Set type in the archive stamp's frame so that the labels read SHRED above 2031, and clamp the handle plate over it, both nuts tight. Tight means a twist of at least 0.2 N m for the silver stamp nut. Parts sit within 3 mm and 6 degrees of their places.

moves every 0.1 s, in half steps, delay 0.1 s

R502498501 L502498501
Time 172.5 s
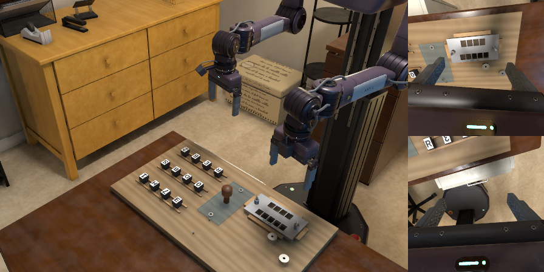C536 R514678531500600500440500580110e574629600 L556680451500600500560500420110e630628503

E510502
E535508
E565514
E585519
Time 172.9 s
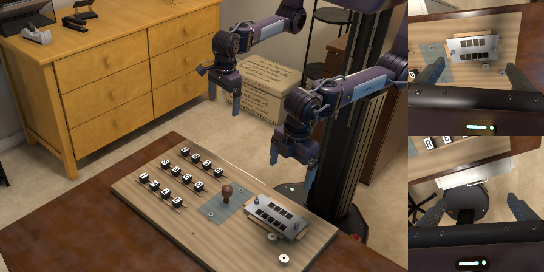C536 R514678531500600500440500580110e574629600 L556680451500600500560500420110e630628503

E585519
E563514
hold
hold
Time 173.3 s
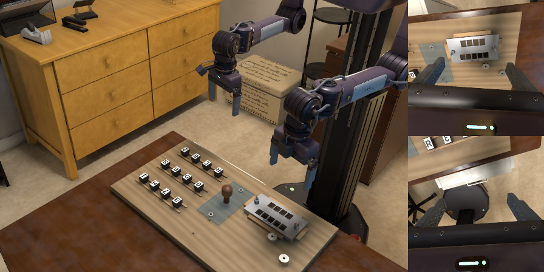C536 R514678531500600500440500580110e574629600 L556680451500600500560500420110e630628503

hold
hold
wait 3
B501497498
B504488492
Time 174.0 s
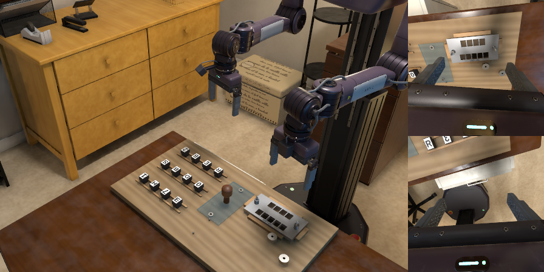C536 R514678531500600500440500580110e574629600 L556680451500600500560500420110e630628503

B508476485
B511465478
B514456472
B516449468
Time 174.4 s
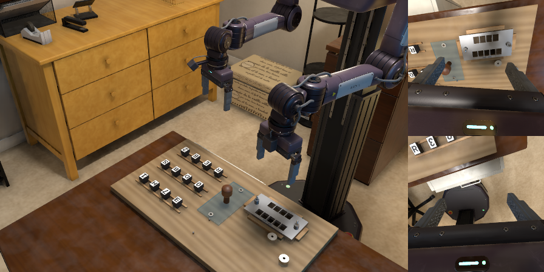C536 R506678541500600501444499583110e567629607 L543680459500600501556501417110e619628508

B518445465
B518442464
B517443464
B516446466
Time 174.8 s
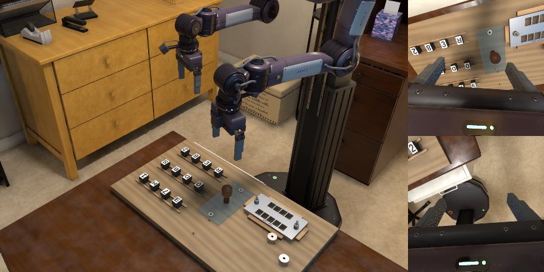C536 R482678569500600500453500588110e552629628 L511680484500600500547500412110e593628524

B515451468
B514458473
B511468479
B507478486
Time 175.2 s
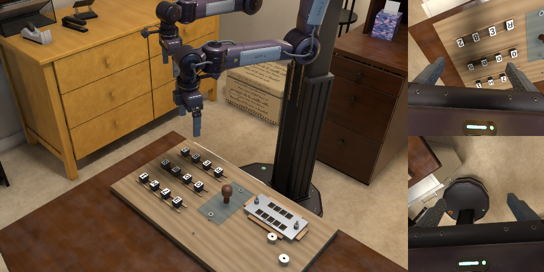C536 R465679598500600500462500592110e540629649 L485680510500600500538500408110e571628541

B503490493
hold
hold
hold
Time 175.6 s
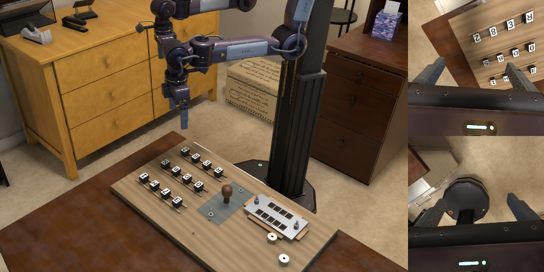C536 R461678605500600500464500593110e537629655 L479680517500600500536500407110e565628546

hold
hold
hold
hold
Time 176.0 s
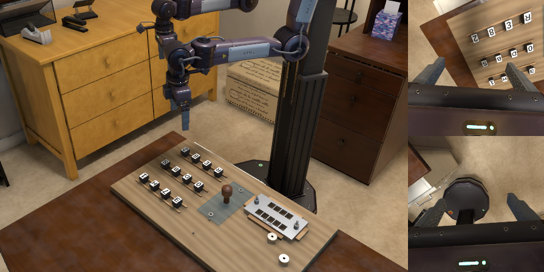C536 R461678604500600500464500593110e537629654 L479680516500600500536500407110e565628545

hold
hold
hold
hold
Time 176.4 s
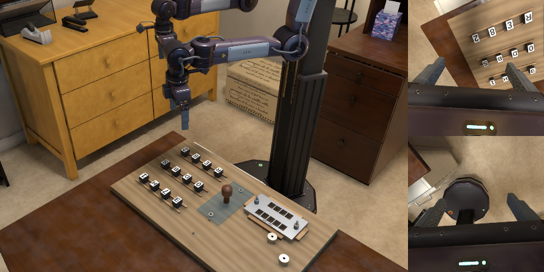C536 R461678605500600500464500593110e537629654 L479680516500600500536500407110e565628545

hold
Re500500490
R502482501500506500500 L502498501500500500460
R503450500500520500500 L502498501500500500460
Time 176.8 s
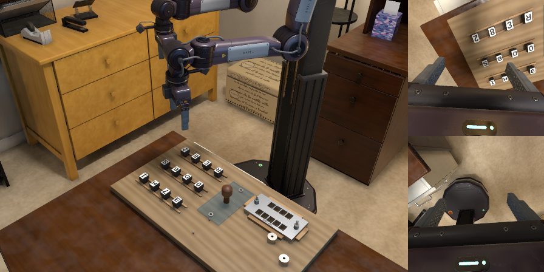C536 R461678605500600500464500593110e537629654 L479680516500600500536500407110e565628545

R502428501500530500500 L502498501500500500460
R502426501500532500500 L502498501500500500460
R502432501500528500500 L502498501500500500460
R502444501500522500500 L502500501500500500465
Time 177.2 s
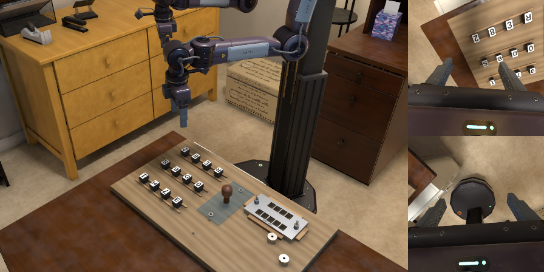C536 R461665604500600500483500599110e536629652 L479680516500600500536500407075e565628545

R502458501500518500500
R502472501500512500500
R502484501500506500500
hold
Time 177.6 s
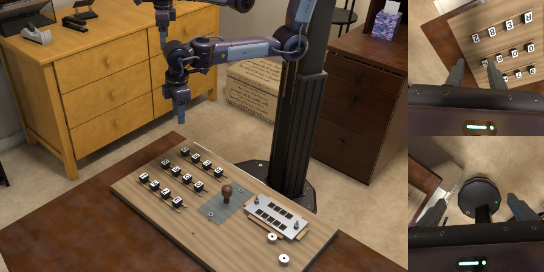C536 R461655605500600500497500600110e534629652 L479680516500600500536500407040e565628545

hold
hold
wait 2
R503498502 L503496502
hold
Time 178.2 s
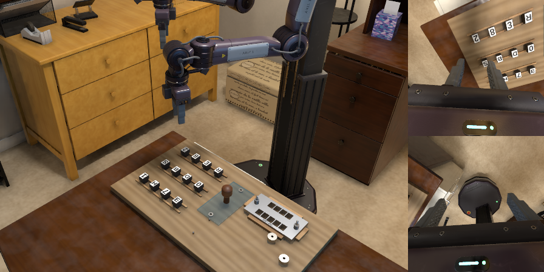C536 R461655605500600500498500600110e533629651 L479680516500600500536500407040e565628545

hold
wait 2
L494496501498502503500
L481488498494504505500
L465480497490508510500
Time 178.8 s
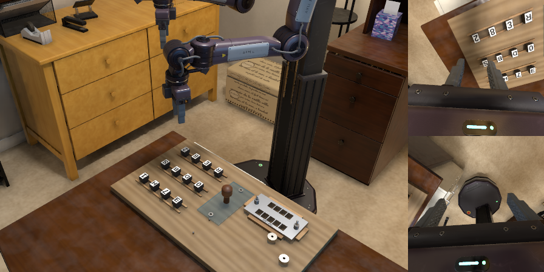C536 R461654605500600500498500600110e533629651 L479680516500600500535500406040e565628545

L452474497486510512500
L440466498484514515500
L427458501480518520500
L419452505478520523500
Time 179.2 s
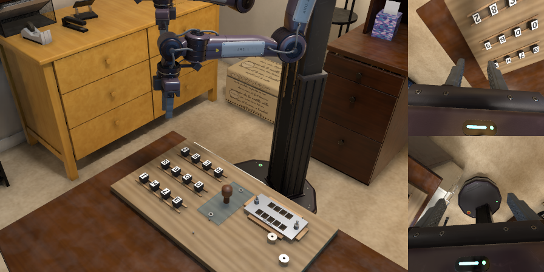C536 R461654605500600500498500600110e533629651 L468674516490599490528493404040e562627540

L417448511477522525500e468482449
L417446518477526525500e466476442
L421450523477530525500e466472442
L425454527478532523500e467468441
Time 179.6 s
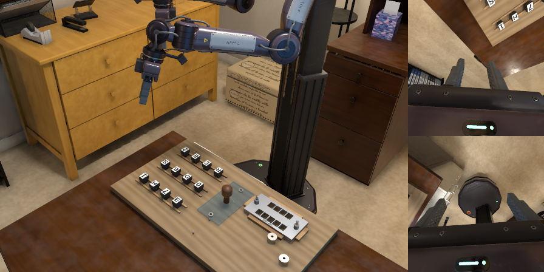C536 R461654605500600500498500600110e533629652 L449663518470592476514479403040e555623529

L439464529479534522500e468462436
L454478528482536517500e472456434
L472494521484534511500e473450435
L486508512486534505500e476444435
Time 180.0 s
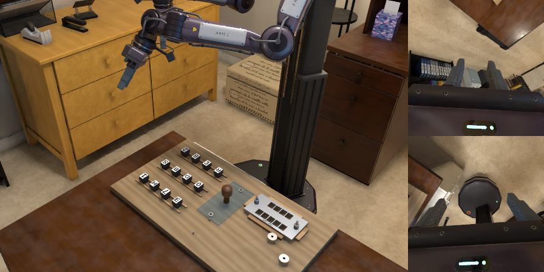C536 R461654605500600500498500600110e534629652 L434656524449581472493464407040e549615514

L499518504488534499500e476440438
L509520502491536496500e479436442
L513518502493538492500e478432449
L522518501497540488500e478430456
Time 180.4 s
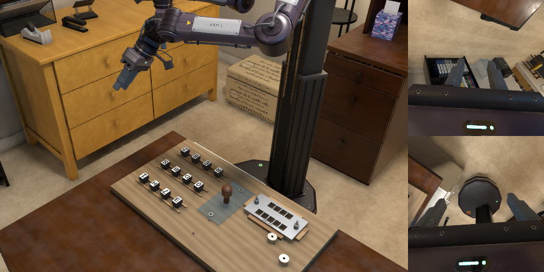C536 R461655605500600500498500600110e534629652 L433659525442578478470455416040e544602500

L533520492498536483500e481430461
L546522475498530479500e486432465
L558524459499524474500e491432468
L569524444499518472500e496434472
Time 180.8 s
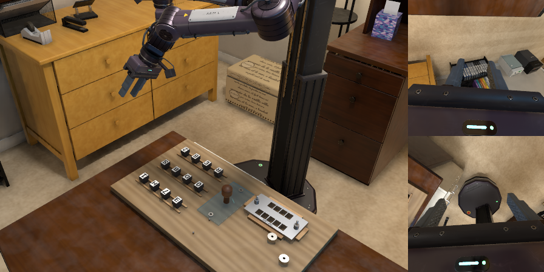C536 R461654605500600500498500600110e534629652 L438664524446584490446457428040e541586491

L578520436500512470500e501438476
L584514430501506471500e507442478
L585508429501500471500e506446482
L584502430501498471500e505454486
